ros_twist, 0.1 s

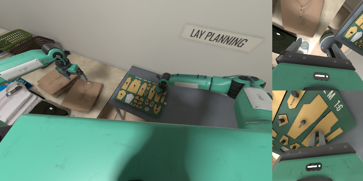R 538 -173 27, 0 1 -100, 57 -82 -1, 10. L 485 439 249, 0 0 -100, 0 -100 0, 110. Base. Camera 123 6 745, 51 4 -86, 7 -100 0

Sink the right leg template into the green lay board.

right_twist: {linear: {x: 0.000, y: 0.009, z: -0.002}, angular: {x: 0.00, y: 0.00, z: 0.00}}
right_gripper: {position: 0.028}
left_twist: {linear: {x: 0.000, y: 0.000, z: 0.000}, angular: {x: 0.00, y: 0.00, z: 0.00}}
left_gripper: {position: 0.110}
cmd_vel: {linear: {x: 0.000, y: 0.000}, angular: {z: 0.00}}
